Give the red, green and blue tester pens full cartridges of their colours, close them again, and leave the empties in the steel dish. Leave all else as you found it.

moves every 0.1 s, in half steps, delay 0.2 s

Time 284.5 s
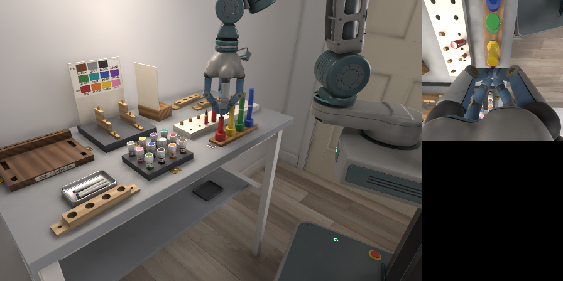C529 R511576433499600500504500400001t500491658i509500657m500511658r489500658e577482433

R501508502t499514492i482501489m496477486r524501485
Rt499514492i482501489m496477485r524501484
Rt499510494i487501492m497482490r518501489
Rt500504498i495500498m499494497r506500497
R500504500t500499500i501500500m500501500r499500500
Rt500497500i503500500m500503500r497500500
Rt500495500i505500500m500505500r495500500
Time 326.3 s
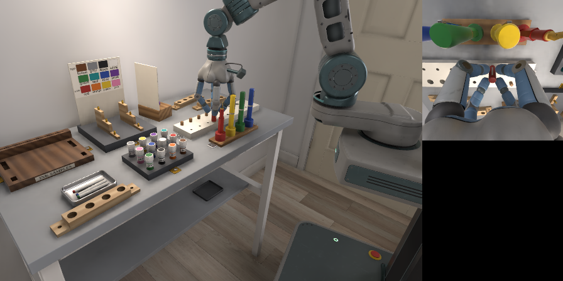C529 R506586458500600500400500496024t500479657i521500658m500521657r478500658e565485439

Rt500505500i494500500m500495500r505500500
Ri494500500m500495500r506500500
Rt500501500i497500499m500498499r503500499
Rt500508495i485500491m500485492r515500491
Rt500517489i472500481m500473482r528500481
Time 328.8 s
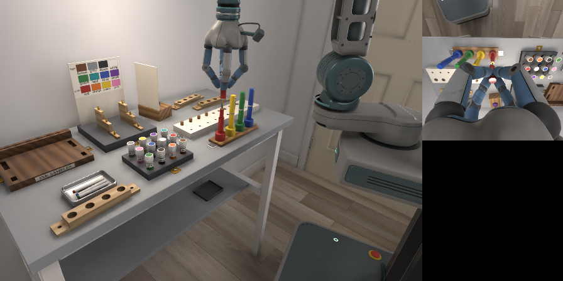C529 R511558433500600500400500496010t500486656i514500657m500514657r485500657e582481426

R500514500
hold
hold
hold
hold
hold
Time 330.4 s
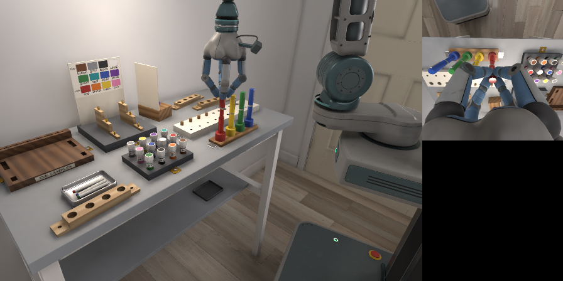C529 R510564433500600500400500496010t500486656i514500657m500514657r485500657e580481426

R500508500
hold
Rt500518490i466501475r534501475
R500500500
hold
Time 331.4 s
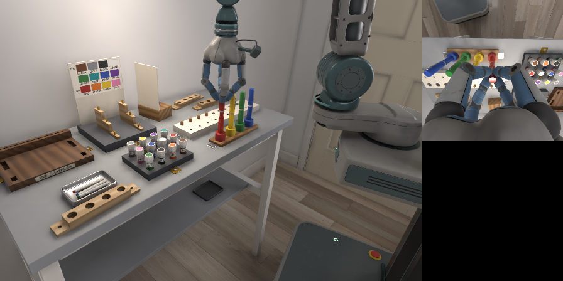C529 R510567433500600500400500496010t500486656i514500657m500514657r485500657e579481426

R503526501
R502528499
R502528499t500520487m500468477r533500476
hold
hold
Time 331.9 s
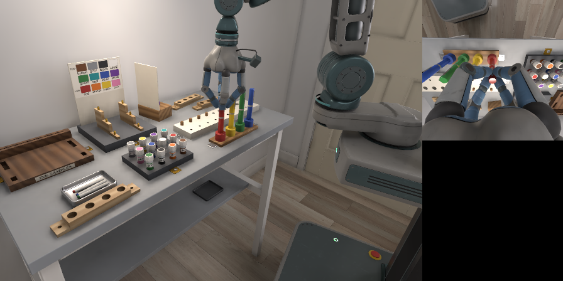C529 R510572433499600500400499496009t500486656i513500657m500514656r485500657e578481426

hold
R501512502
R500502500
R500498500
R500496500
hold
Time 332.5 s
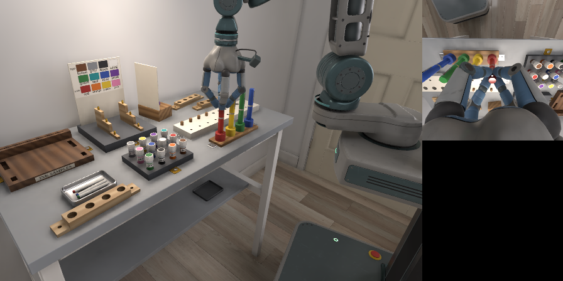C529 R510572433500600500400499496009t500486655i513500657m500514657r485500657e578481427

hold
Rt500510495i482500490m500483490r518500490
Rt500500499i499500500m500500499r500500499
Rt500498500i502500500m500502500r498500500
Rt500496500i504500500m500504500r496500500
Rt500489501i513500499m500511500r489500500
Rt500487501i515500499m500513500r487500500
Rt500492501i511500499m500510500r491500500
Ri504500500
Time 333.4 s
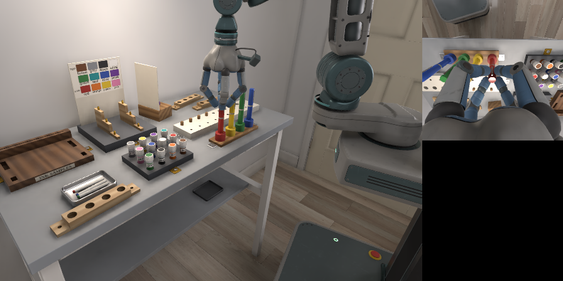C529 R510571433500600500400500496022t500479656i519500658m500520657r479500657e578481426

hold
hold
R500488500t500499500
R500468500
R504446500
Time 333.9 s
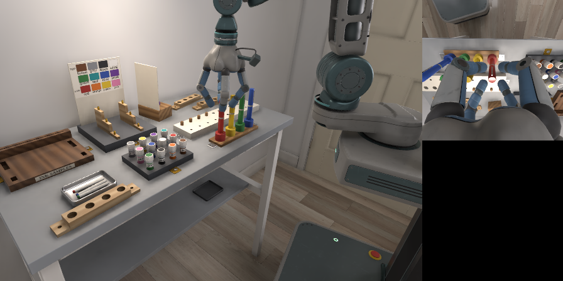C529 R510570433500600500400500496040t500471657i529500657m500530657r471500657e578481426

R511430500
R523428498
R544436496
R560446493e563502485
R568452491
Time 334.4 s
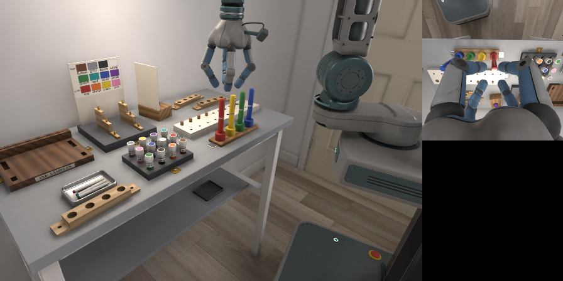C529 R514555433499600500400499496041t500470657i529500657m500530657r471500657e584481426

R561462490
R548470494
R530482498
R513494499
hold
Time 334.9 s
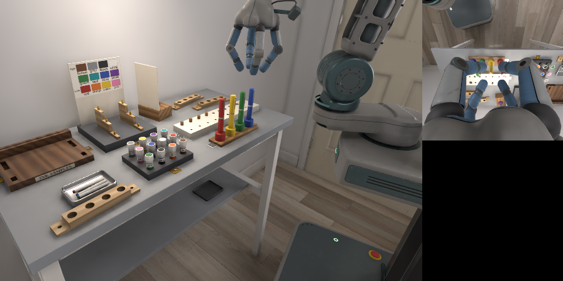C529 R530544431499600500400499496041t500470657i529500657m500530657r470500657e602482423

hold
hold
hold
hold
hold
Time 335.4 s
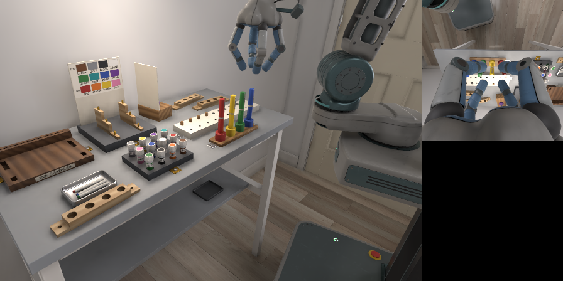C529 R530544431500600500400500496041t500470657i529500657m500530657r470500657e602482423

hold
hold
hold
hold
hold
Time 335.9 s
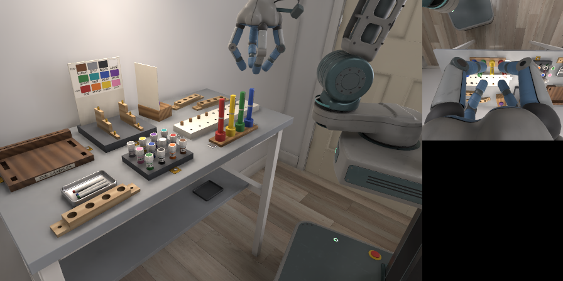C529 R530544431500600500400500496041t500470657i529500657m500530657r470500657e602482423

done
